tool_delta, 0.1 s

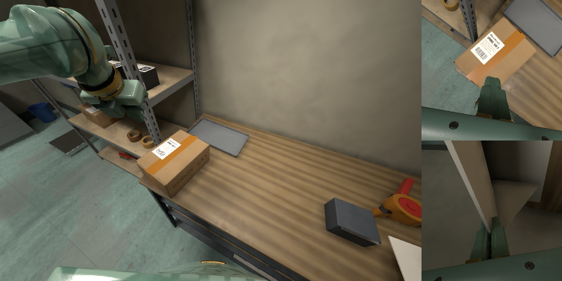R 725 262 -36, 26 76 -60, 36 50 79, 3. L -201 233 325, 2 90 42, 100 0 -6, 0. Base. Head 3 45. Camera 624, 0 71 71, 100 0 0

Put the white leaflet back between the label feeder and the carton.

R516487499506507510497 L500500500
